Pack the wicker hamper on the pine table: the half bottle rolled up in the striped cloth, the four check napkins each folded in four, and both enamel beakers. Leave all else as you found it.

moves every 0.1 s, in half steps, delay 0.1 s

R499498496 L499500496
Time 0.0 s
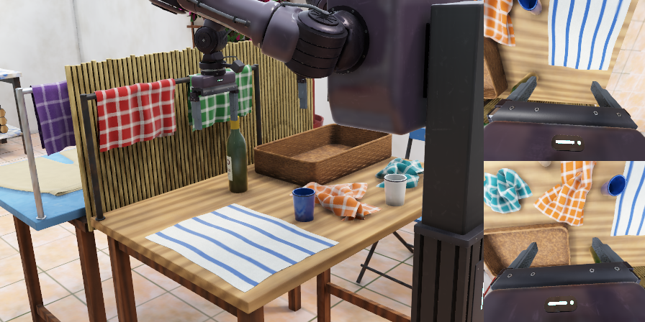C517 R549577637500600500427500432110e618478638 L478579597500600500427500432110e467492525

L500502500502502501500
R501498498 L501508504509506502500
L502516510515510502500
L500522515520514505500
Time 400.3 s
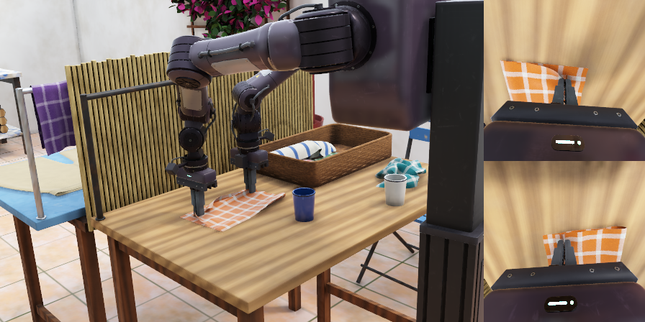C517 R498641636500600500574500433002e559527637 L462641595500600499426500567002e473529533

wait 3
R502500500
R502502500
hold
R501502498500500500510 L501502498500500500510
R502500500500500500506 L500502500500500500506
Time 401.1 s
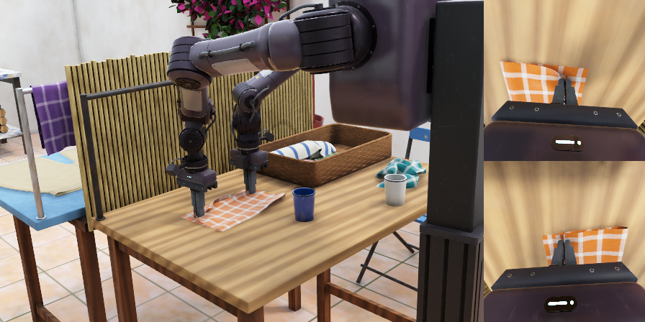C517 R498641635500600500574500433002e559527637 L462641595500600500426500567002e473530533

R500498502500500500510 L500500500500500500510
R497500503 L499500502
R497502503500500500514 L497498503500500500511
R499502502 L497496503
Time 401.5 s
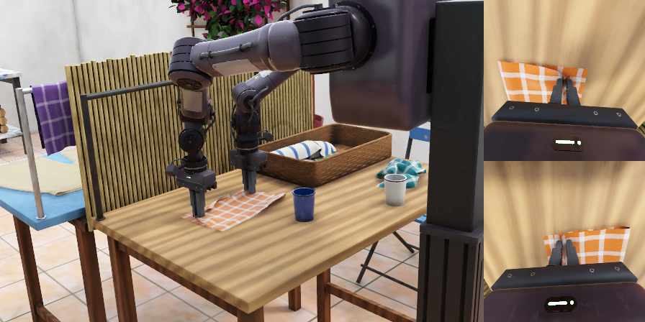C517 R497641636500600500574500433016e558527636 L462641596500600499426500567016e473530534

R499502502500500500507 L496498501500500500506
R497502503 L496500501
R497502503500500500506 L495502503500498500506
R497502503 L497504505
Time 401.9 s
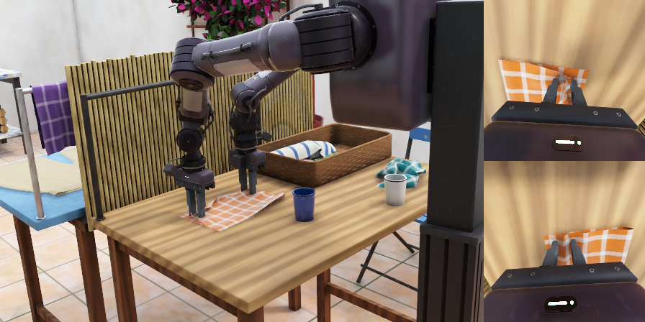C517 R496641637500600500574500433030e557528635 L461641596500600499426501567030e474531535

R499504502500500500506 L497504503500500500506
R499502502 L496502501
R497502505500500500507 L494502501500500500506
R497504505 L495502503
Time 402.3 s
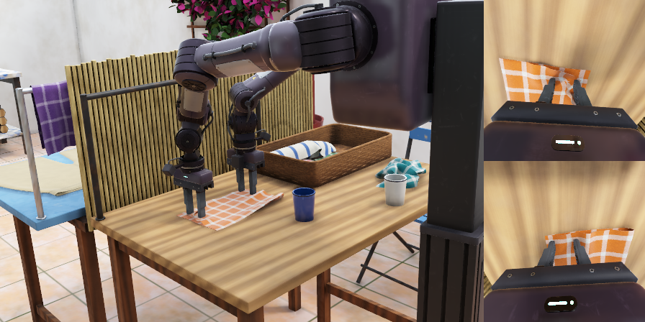C517 R495641638500600500574500433041e556528635 L460642598500600499426501567041e475532536

R499504502 L497502503
hold
R500502500 L501500498
hold
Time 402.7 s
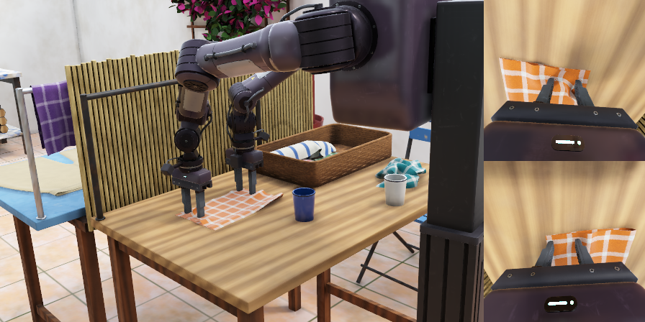C517 R494641639500600500574500433042e556529634 L459642598500600499426501567042e476532538

hold
hold
R504492499 L501490498
R504480499500498500500 L501478496502502500500
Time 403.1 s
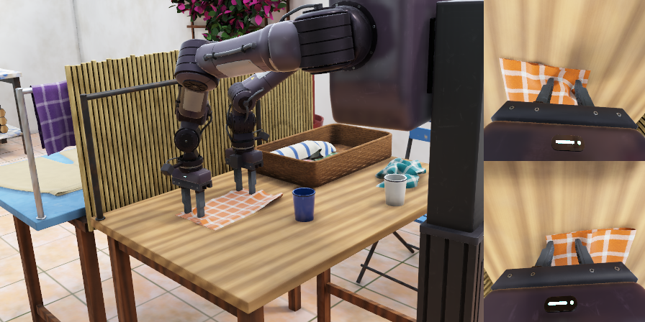C517 R494641639500600500574500433042e556529634 L459641598500600499426501567042e476532537

R508464500500494500500 L498462492504502501500
R512452497500490500504 L494452485504502501500
R515450496500482502500 L492450475508504498500
R522452496500476500508 L488452470510506498500
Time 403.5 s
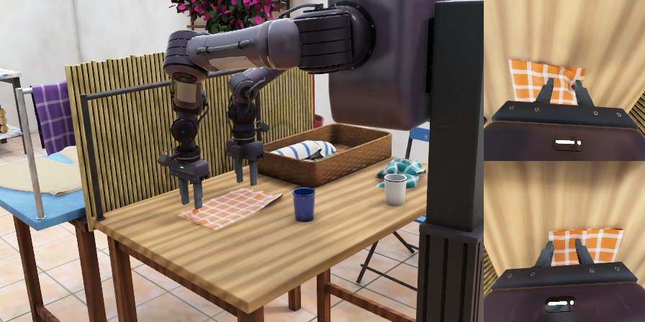C517 R495633639500600500578500438043e558524637 L458633597500600502427498568042e472526532

R522454498500474500500 L486454469510506498500
R522456498500474500503 L484456469512506497500
R522456498500474500500 L484456469512506497500
R520458497500474500500 L487458472510506498500
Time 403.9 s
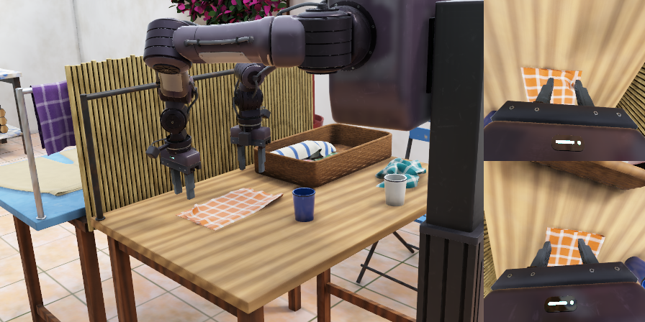C517 R500623639500600500589500455053e564515641 L454623590502599511430494571042e464519518

R518466497500480498500 L492466477508506498500e491480465
R514478498500488498500 L496478483506504499500e497486480
R506490499500494500500 L498488492
R502496500 L500496498
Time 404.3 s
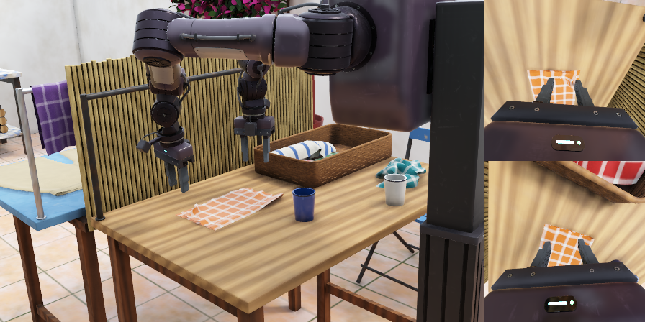C517 R503617638500600500594500467053e568509643 L452617586504599516432490573042e462515508

hold
hold
hold
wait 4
R499502494500494500503
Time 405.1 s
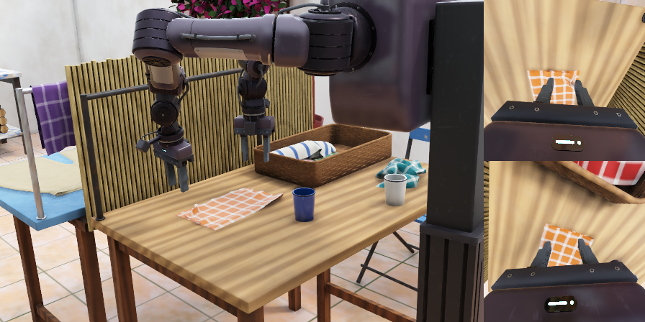C517 R503617638500600500594500467053e568509643 L452617586504599516432491573042e462514508

R495504489500486500504
R491506482500478500500
R485508475500472500506
R485510473500470500500
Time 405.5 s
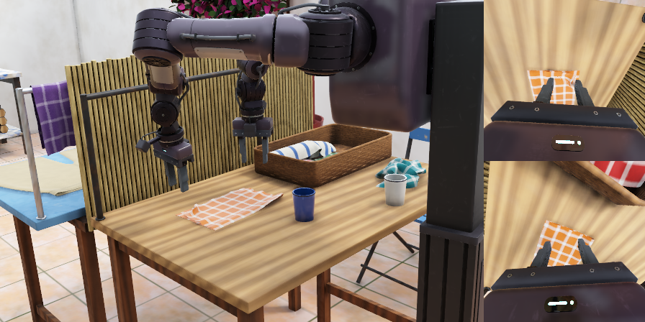C517 R501618636500600500597500477057e566509642 L452617586504599516432491573042e462514508

R484512471500470500500
R484512471500468500500
R482510472500468502504
R483510473500470502500
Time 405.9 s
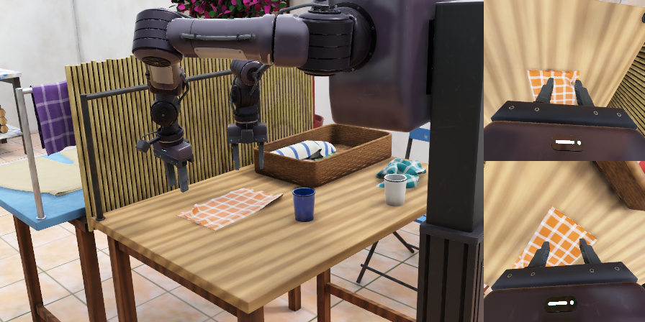C517 R497621630500600500600500501059e560510638 L452617586504599516432491573042e462514508

R485512473500468500500e477518483
R485512473500468500500e477520483
R485510473500470500504
R485510473500470500500e476516477
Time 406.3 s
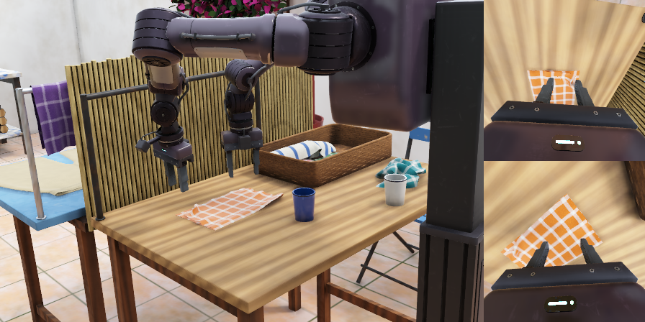C517 R493624624500600500597500525063e556513634 L451617586504599516432491573042e462514508

R484512471500468500500e479524481 L504500499
R482512472500468502500
R485514475500470500503
R488522476500472500500
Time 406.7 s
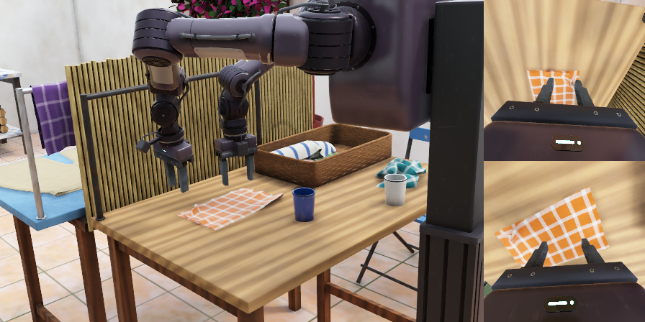C517 R489627618500600500588500548067e551516630 L452617586504599516432491573042e462514508

R488530476500472502500e479530476
R488538478500474502500e482546478
R492544484500478500500e485550475
R495540487498482500500e488544478
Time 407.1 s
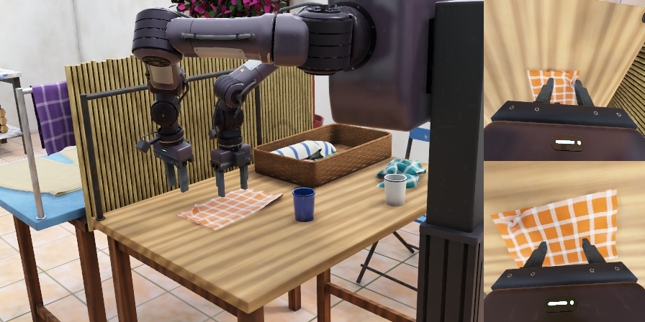C517 R485633613500600500575500566070e547522625 L452617586504599516432491573042e462514508

R498528492500488500500e491534482
R501512496e495518487
Re496506493
R504500499
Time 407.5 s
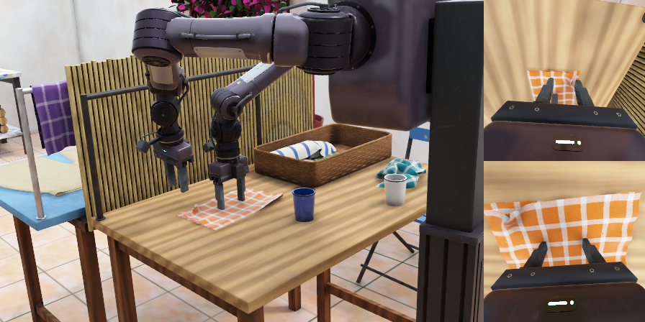C517 R484640611501600500569499573070e545528622 L452617586504599516432491573042e462514508

hold
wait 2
R504498501
hold
hold
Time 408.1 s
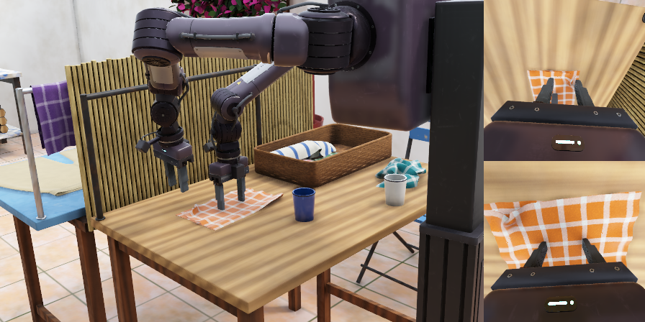C517 R484640611500600500569500572070e545528622 L452617586504599516432491573042e462514508

R504498501
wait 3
R504502499
R504506499
R504506499
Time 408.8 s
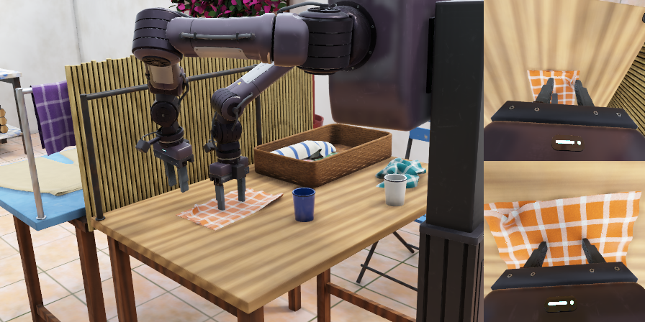C517 R484641611500600500569500572070e545528622 L452617586504599516432491573042e462514508

R502506501
R502506501
R504508501500500500490
R504508501500500500490
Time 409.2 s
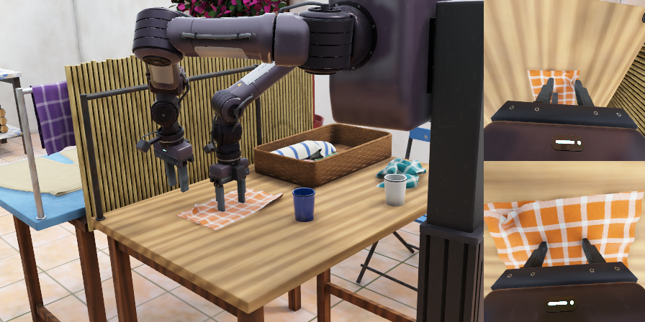C517 R484642611500600500569500572070e545529622 L452617586504599516432491573042e462514508

R504506501500500500490
hold
R504506499500500500503
hold
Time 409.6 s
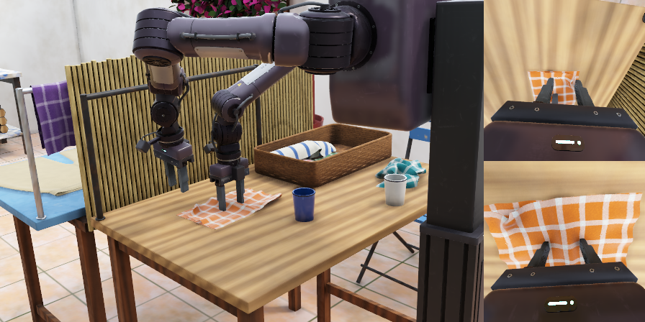C517 R484642611500600500569500572063e545529622 L452617586504599516432491573042e462514509

R506504500500498500490
R504504501500498500490
R504506501500500500490
hold
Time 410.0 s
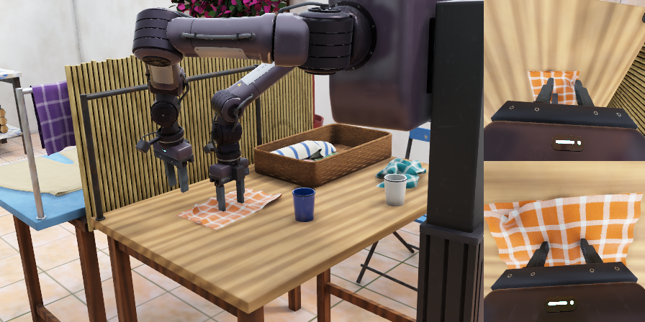C517 R484642611500600500569500573063e545529622 L452617586504599516432491573042e462514508

hold
R506504499500500500503
R506506499500500500495
R506506499500500500490
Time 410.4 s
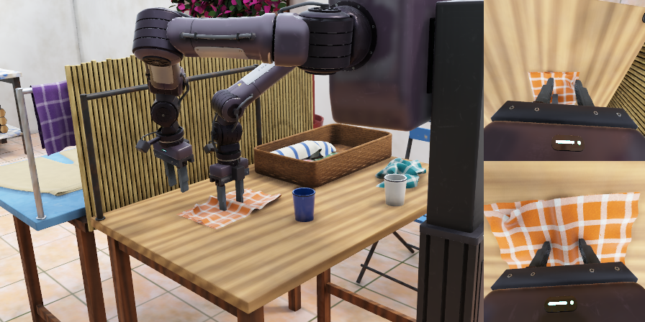C517 R484642611500600500569500573057e545529622 L452617586504599516432491573042e462514508

R506506499500500500490
hold
R506506500500500500504
hold
R504506501500500498496
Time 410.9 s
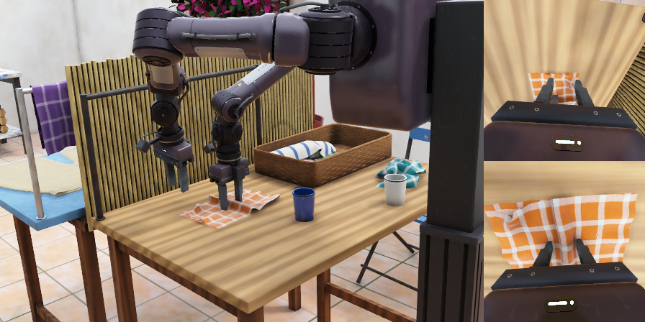C517 R484642611499600500569500572047e545529622 L452617586504599516432491573042e462514508

hold
hold
hold
hold
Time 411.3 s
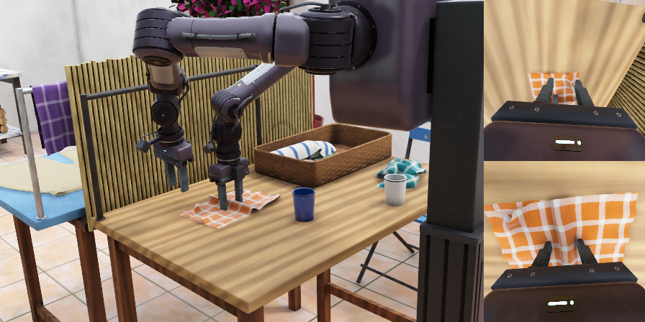C517 R484642611500600500569500572050e545529621 L452617586504599516432491573042e462514508

R506504499500500500500
R506504499500500500492
hold
hold
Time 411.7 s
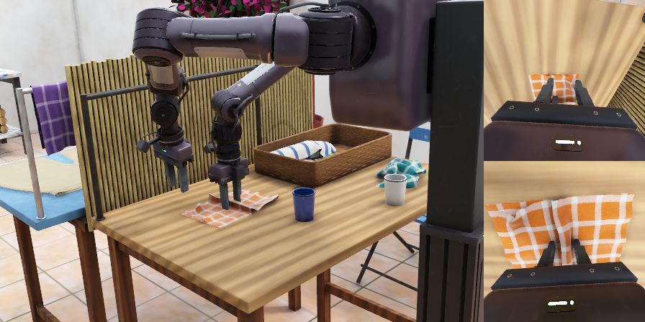C517 R484642611500600500569500572036e545529622 L452617586504599516432491573042e462514508

hold
R506506500500500500493
hold
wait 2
R504504501500500500494
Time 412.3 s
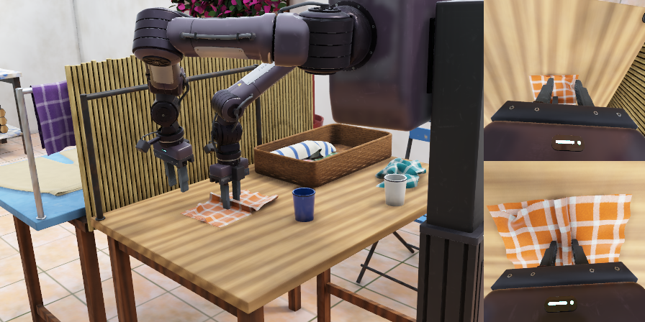C517 R484642611500600500569500572030e545529622 L452617586504599516432491573042e462514508

hold
R506506500
hold
R506504500500500500492
hold
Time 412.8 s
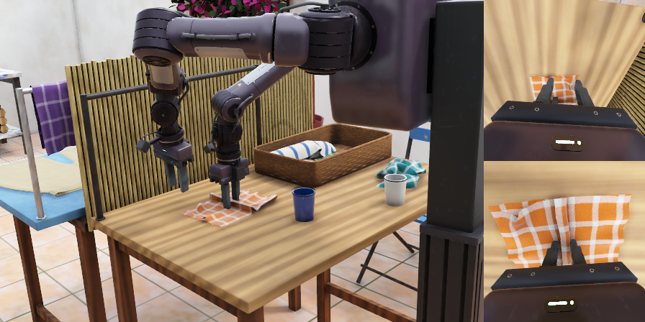C517 R484642611500600500569500572025e545529622 L452617586504599516432491573042e462514508

hold
R506506500
R506506500500500498493
hold
